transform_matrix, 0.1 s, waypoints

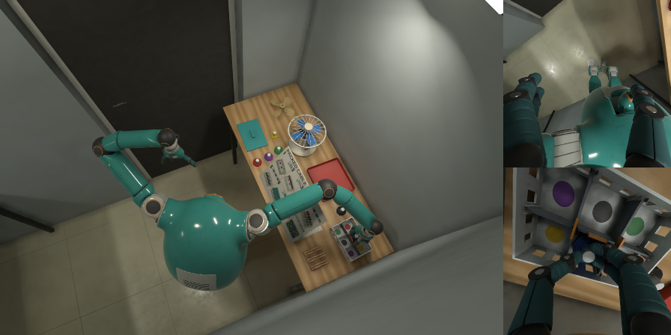R 150 -746 48, 2 2 -100, 49 87 3, 10, tips 0 -14 145, 12 12 146, -12 14 147. L 277 180 348, -1 0 -100, 0 -100 0, 126, tips 0 75 145, 12 -74 147, -12 -74 147. Base. Camera -266 -241 1681, 40 6 -92, 17 -99 1
right matrix: -0.871 0.491 0.016 0.150 0.491 0.871 0.023 -0.746 -0.003 0.028 -1.000 0.048; gripper: 0.010; thumb: 0.000 -0.014 0.145; index: 0.012 0.012 0.146; middle: -0.012 0.014 0.147
left matrix: 1.000 0.001 -0.006 0.277 0.001 -1.000 -0.004 0.180 -0.006 0.004 -1.000 0.348; gripper: 0.126; thumb: 0.000 0.075 0.145; index: 0.012 -0.074 0.147; middle: -0.012 -0.074 0.147
base: 0.000 0.000 0.000

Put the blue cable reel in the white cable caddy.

right matrix: -0.871 0.491 0.016 0.150 0.491 0.871 0.023 -0.746 -0.003 0.028 -1.000 0.049; gripper: 0.019; thumb: 0.000 -0.019 0.145; index: 0.012 0.017 0.147; middle: -0.012 0.018 0.147
left matrix: 1.000 0.001 0.000 0.277 0.001 -1.000 -0.001 0.180 0.000 0.001 -1.000 0.348
base: 0.000 0.000 -0.001
